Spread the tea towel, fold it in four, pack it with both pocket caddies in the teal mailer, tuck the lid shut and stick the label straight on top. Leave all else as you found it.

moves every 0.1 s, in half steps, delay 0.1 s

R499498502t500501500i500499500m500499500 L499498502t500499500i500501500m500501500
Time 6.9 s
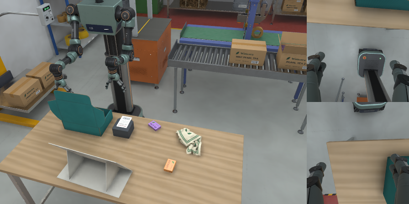C538 R316796652500600500596500472126t500425646i512574647m488574647e332740730 L419785651500600500404500528126t500575645i512426647m488426647e440752723

R500490506497514497500t500509500i500491500m500491500 L501492504495500503500t500491500i500509500m500509500
R499478515492534493500t500512500i500488500m500488500 L500484506489500509500t500488500i500512500m500512500
R498464525489556490500t500511500i500489500m500489500 L501474511482500515500t500489500i500511500m500511500
R498450531488578485500t500508499i500490499m500490499 L500464513480502516500t500492500i500511500m500511500
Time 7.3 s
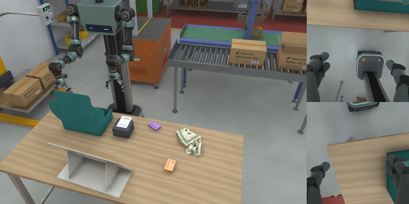C538 R315793654503600496590496457112t500435646i512564647m488564647e332742732 L419783651496600495404497528112t500565646i512436647m488436647e441753725

R499442535487592481500t500507500i500489500m500489500 L497458514480502516500t500493500i500511500m500511500
R499440535488596479500t500506500i500489500m500489500 L498458512484502516500t500494500i500511500m500511500
R497442535489596477500t500506500i500488500m500488500 L496458511489502513500t500494500i500511500m500511500
R497442533490596473500t500507500i500489500m500489500 L497458509492502512500t500494500i500511500m500511500
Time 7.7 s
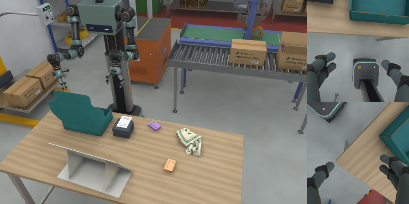C538 R315781660509598482542480412091t500443646i512551647m488551647e331747742 L418775653484597482405490530091t500557646i512449647m488449647e449754731

R497442535491594472500t500508500i500489500m500489500 L497458509494502513500t500493500i500511500m500511500
R498442537491594470500t500508500i500488500m500488500 L498458512494502511500t500492500i500511500m500511500
R500444538493592470500t500509500i500495500m500495500 L498460512496502511500t500491500i500510500m500510500
R499448540498592470500t500509500i500495500m500495500 L498460512497504509500t500491500i500505500m500505500
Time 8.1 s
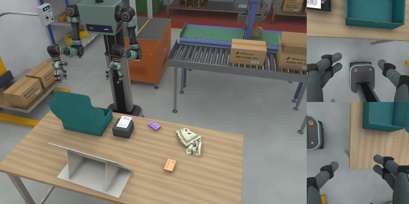C538 R315767668511593466463472412067t500453646i512537647m488537647e327752755 L417765655475594477407483532067t500547646i512463647m488463647e457753731

R499454542501588466500t500509500i500496500m500496500 L496464511497504509500t500491500i500504500m500504500
R497460546500582462500t500510500 L496468513496502511500t500491500
R495464551501578460500t500509499i500491499m500491499 L495470515494502513500t500498499i500504499m500504499
R496470556501576458500t500504500i500499500m500499500 L494472519492502512500t500488498i500511498m500511498
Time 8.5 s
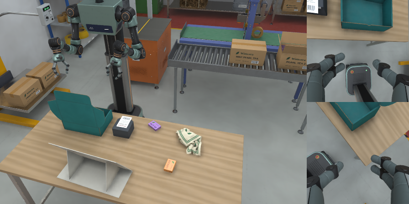C538 R314759676512591459417486446053t500463646i512534647m488534647e323753761 L416759657468591475409477534055t500538646i512466647m488466647e463752729

R498474556503572461500t500501500 L494476519494500511500t500497499i500502499m500502499
R497478554505568461500 L494478517494500511500t500498500i500498500m500498500
R497482546506558464500 L496482513495500509500i500495501m500495501
R499486534509544473500 L497486509498502506500
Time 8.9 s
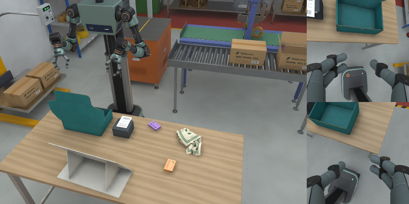C538 R314753689515588454401517499050t500466646i512533647m488533647e302749779 L415753661460587470411472536048t500534645i512469646m488469646e473749731

R499492521508528484500 L498490506501502504500
R501496509505514491500 L501496503
hold
hold
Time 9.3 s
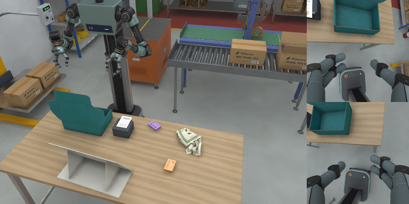C538 R314752691516588456404524513050t500466646i512533647m488533647e298747781 L414752661458586471412470537050t500534645i512468647m488468647e476748731

hold
hold
hold
R499496504 L501498503
L501496503
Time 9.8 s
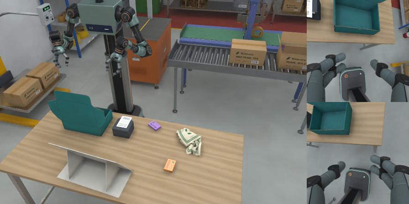C538 R313752691516588456404524512050t500466646i512533647m488533647e298747781 L414752661458586471412470537050t500534645i512468647m488468647e476748731

hold
hold
R501498503
hold
R501506503e497506501 L501506503e497510501
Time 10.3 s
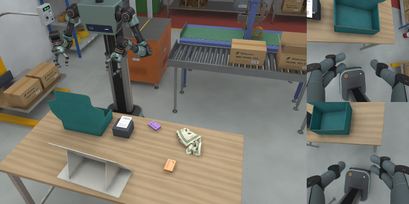C538 R313752691516588456404524512050t500466646i512533647m488533647e297746782 L414752662458586471412470537050t500534645i512468647m488468647e476748731

R501522503e497522501 L501522503e497524501
R499538502e500538500 L501538503e497538501
R499546502e502544501 L499546502e497546503
R501546503e503544503 L499546502e497546503
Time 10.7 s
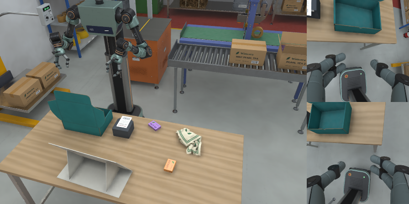C538 R313758691516588456404524512050t500466646i512533647m488533647e297753782 L414758662458586471412470537050t500534645i512468647m488468647e476755731

R501538503e500542500 L501538503e500542500
R501524503e496534494 L501526503e502534494
hold
hold
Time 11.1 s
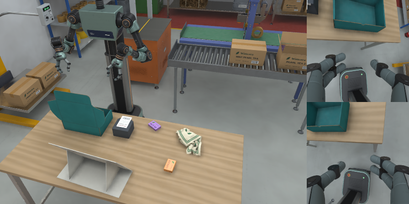C538 R313765692516588456404524512050t500466646i512533647m488533647e297760782 L414766662458586471412470537050t500534645i512468647m488468647e476762731

hold
R501500503
hold
hold
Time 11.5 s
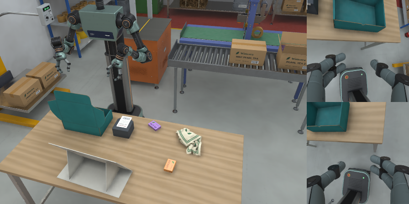C538 R313765691516588456404524512050t500466646i512533647m488533647e297760782 L414765662458586471412470537050t500534645i512468647m488468647e476762731

L502498501 B501504500
B503509500
B504514500
B506518500
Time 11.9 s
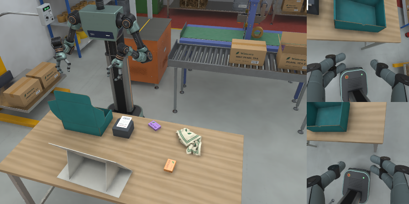C538 R314765691516588456404524512050t500466646i512533647m488533647e299760781 L415765661459586471412470537050t500534645i512468647m488468647e478761730

B507523500
B509528500
B510533500
B512537500
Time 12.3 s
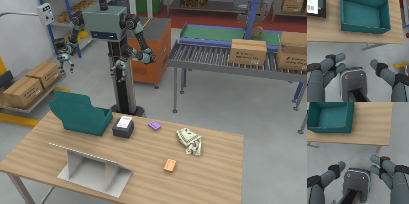C538 R323765685516588456404524512050t500466646i512533647m488533647e307760775 L424765655458586471412470537050t500534645i512468647m488468647e486762724

B513541500
B514546500
B515550500
B516554500
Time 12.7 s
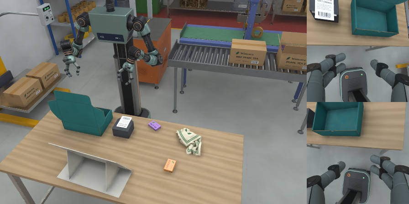C538 R338765675516588456404524512050t500466646i512533647m488533647e322760765 L439765645458586471412470537050t500534645i512468647m488468647e501761714

B517556500
L504500501 B518558500
B519561500
B520565500
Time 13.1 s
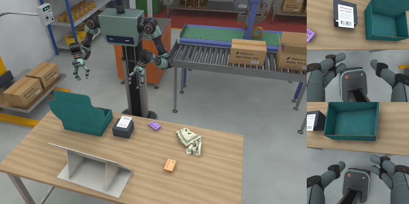C538 R360765661516588456404524512050t500466646i512533647m488533647e343760752 L461765631458586471412470537050t500534645i512468647m488468647e522761701

B520566500
B521567500
R501498503 B522570500
B522569500
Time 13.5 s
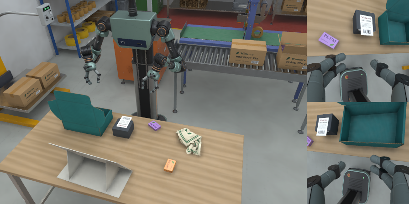C538 R388765643516588456404524512050t500466646i512533647m488533647e375760731 L489765613458586471412470537050t500534645i512468647m488468647e554762680

B522570500
B522572500
B522573500
B522572500
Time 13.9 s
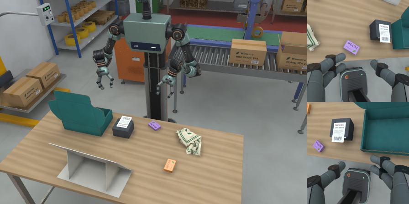C538 R411765627516588456404524512050t500466646i512533647m488533647e395760717 L512765598458586471412470537050t500534645i512468647m488468647e574761667

B522572501
B522571500
B521569500
B520566500
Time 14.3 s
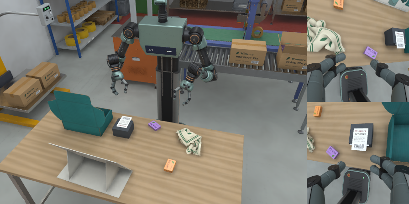C538 R442765607516588456404524512050t500466646i512533647m488533647e429760695 L543765577458586471412470537050t500534645i512468647m488468647e608761645

B520564500
B520563500
B518559500
B517556500
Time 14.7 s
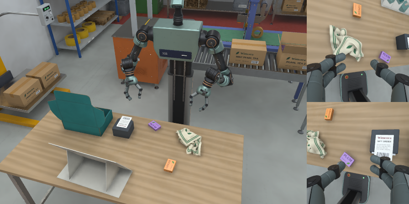C538 R464765593516588456404524512050t500466646i512533647m488533647e447760684 L565765564458586471412470537050t500534645i512468647m488468647e626761633

B517555500
B516551500
B515547500
B513542500
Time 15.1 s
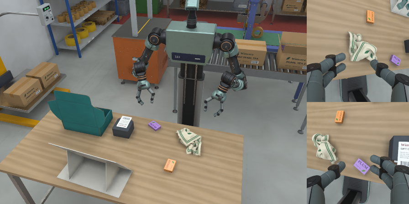C538 R484765580516588456404524512050t500466646i512533647m488533647e468760670 L585765550458586471412470537050t500534645i512468647m488468647e647761619

B512539500
B510534500
B509530500
B507525500
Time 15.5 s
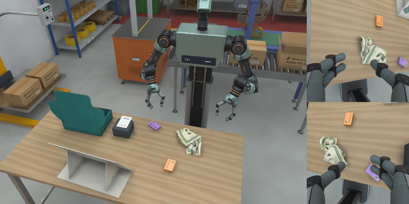C538 R499765570516588456404524512050t500466646i512533647m488533647e483760660 L600765540458586471412470537050t500534645i512468647m488468647e662761610

B506519500
B505515500
B503510500
B502506500
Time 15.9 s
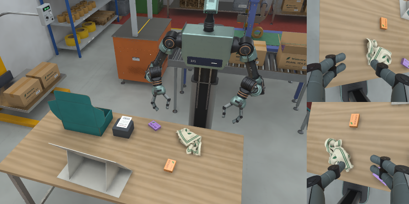C538 R507765565516588456404524512050t500466646i512533647m488533647e491760655 L608765535458586471412470537050t500534645i512468647m488468647e670761605

hold
hold
L497500501498502499500t500499500i500501500m500501500
L496508492494518494500t500498500i500502500m500502500
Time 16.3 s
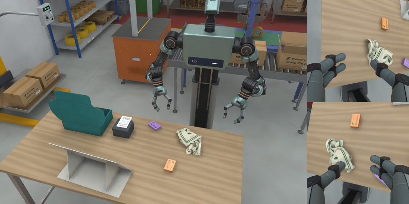C538 R508765564516588456404524512050t500466646i512533647m488533647e492760654 L609765534458586471412470537050t500534645i512468647m488468647e671762604

L494518481488536485500t500489498i500508499m500508499
L490528467480552477500t500497500i500502500m500502500
L486536461477564469500t500489497i500509498m500509498
L483540463477574467500t500502501i500499500m500499500
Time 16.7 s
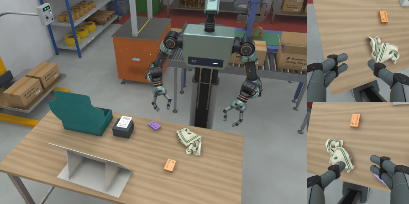C538 R508765564516588456404524512050t500466646i512533647m488533647e492760654 L608769530460588473421482559038t500528644i512472646m488472646e662764602

L484542467479578468500t500503501
L486546466482582466500i500496501m500496501
L488548466482586465500
L487550468486588468500
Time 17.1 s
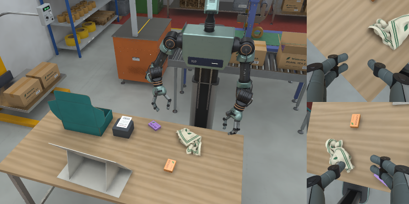C538 R508765564516588456404524512050t500466646i512533647m488533647e492760654 L604779522469593480465508593040t500529645i512472646m488472646e644766598

L487552470491588470500
L489550471495588471500
L490550473499590472500
L491546476501584473500
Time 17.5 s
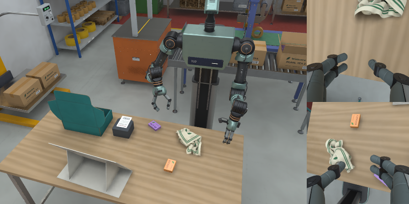C538 R508765564516588456404524512050t500466646i512533647m488533647e492760654 L601792515483598492540514591042t500530645i512471646m488471646e630763590

L492540480501572477500
L492530485502556482500
L495522490503542484500
L497510495501524490500
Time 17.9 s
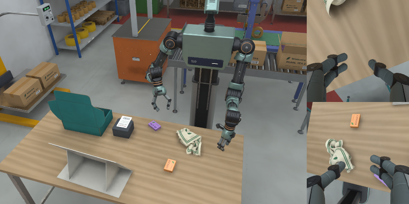C538 R508765564516588456404524512050t500466646i512533647m488533647e492760655 L600800511496600499577504564042t500530645i512471646m488471646e625760586

hold
hold
hold
hold
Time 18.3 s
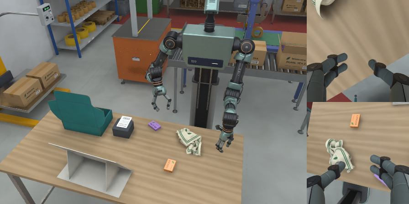C538 R508765564516588456404524512050t500466646i512533647m488533647e492760655 L600802510501600500583500556042t500530645i512471646m488471646e622759585

hold
hold
L502498501
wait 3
B500498500
B500488500
B501474499
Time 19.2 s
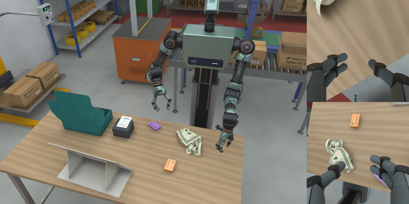C538 R508765564516588456404524512050t500466646i512533647m488533647e492760655 L600802510500600500583500556042t500530645i512471646m488471646e622759585

L495498503500500500500 B502459499
L488496504 B502449498
B501442498
B501439498
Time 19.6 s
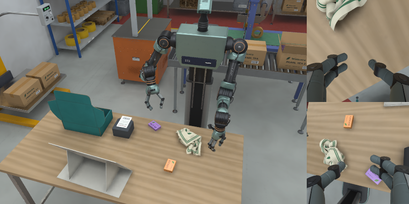C538 R493765568516588456404523513050t500466646i512533647m488533647e476759659 L585802513500600500583500555042t500530645i512471646m488471646e607759588

B502441498
B502447498
B501455498
B501467499
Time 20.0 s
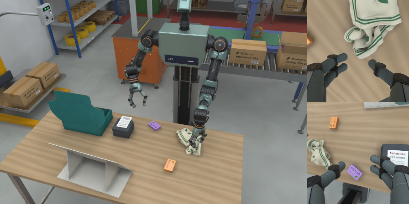C538 R467765576516588455404524513050t500466646i512533647m488533647e452760666 L558801520500600500584500555042t500530645i512471646m488471646e582759594

B501480500
hold
hold
L508500501
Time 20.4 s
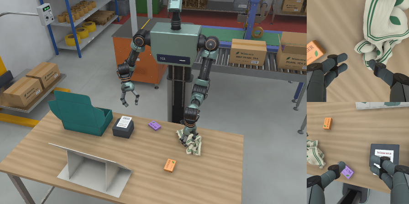C538 R456766578516588455404524513050t500466646i512533647m488533647e443760668 L548801523501600500584500555042t500530645i512471646m488471646e573759597

hold
hold
hold
hold
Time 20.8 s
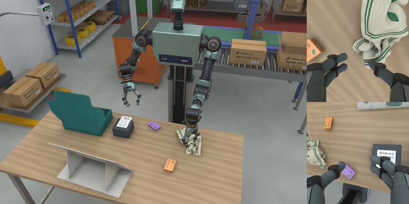C538 R458765578516588455404524513050t500466646i512533647m488533647e443760668 L549802522500600500584500555042t500530645i512471646m488471646e573759597

hold
hold
hold
L501522504500490500500t500499500i500501500m500501500
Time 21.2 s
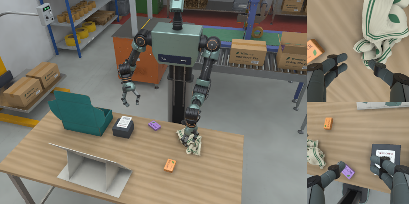C538 R458765578516588455404524513050t500466646i512533647m488533647e443760668 L549802522500600500584500555042t500530645i512471646m488471646e573759597

L498546506500480500500t500494499i500504499m500504499
L498562506500474500500t500497500i500502500m500502500
L498568506500470500500t500492498i500506499m500506499
L498560506499474502500t500502501i500500501m500500501
